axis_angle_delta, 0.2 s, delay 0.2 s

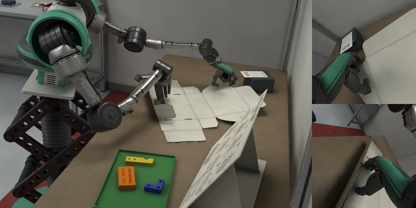R 419 45 18, 18 3 -98, -11 99 1, 70, tips 14 5 125, 20 92 126, 4 87 125, -12 90 121, -28 92 108. L 717 185 30, -1 0 -100, -97 -24 1, 32, tips 16 -16 107, 15 -82 109, 6 -44 75, -10 -40 66, -22 -39 60. Base. Camera 294 -1463 748, 6 90 -44, 100 -5 4

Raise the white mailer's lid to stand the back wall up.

right position: 0.0 -0.1 -1.7; rotation: -0.99 0.09 -0.12 2.0; gripper: 5.1; thumb: 0.1 1.2 0.0; index: 0.0 -0.9 0.0; middle: 0.0 -0.1 0.0; ring: 0.0 0.0 0.0; little: 0.0 0.0 0.0
left position: -2.0 -0.3 3.7; rotation: 0.23 -0.97 -0.12 3.7; gripper: 1.8; thumb: 0.0 0.1 0.0; index: 0.2 1.5 -0.5; middle: 0.0 0.0 0.0; ring: 0.0 0.0 0.0; little: 0.0 0.0 0.0
